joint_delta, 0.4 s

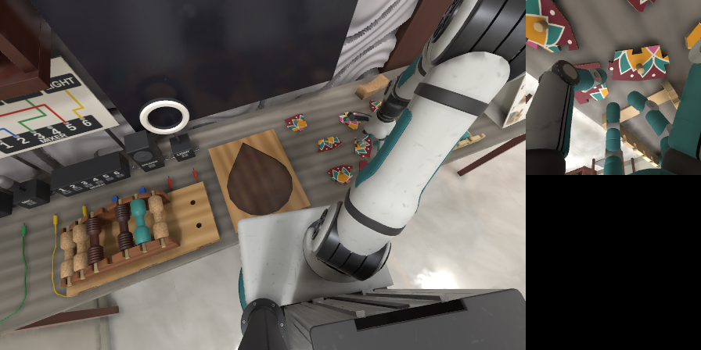R joints 37 28 118 -3 31 43, 429 -289 110, 2 -5 -100, 20 -98 5, 36, tips 0 -26 147, 113 -37 129, 15 21 146, -15 21 147, -113 -37 129. Torso joints 679. Base. Camera 3 175 844, 43 -7 -90, -16 -99 0

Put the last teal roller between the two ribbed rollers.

R576587354493550428501i500500500m500500500r500500500l501500500 B500500500
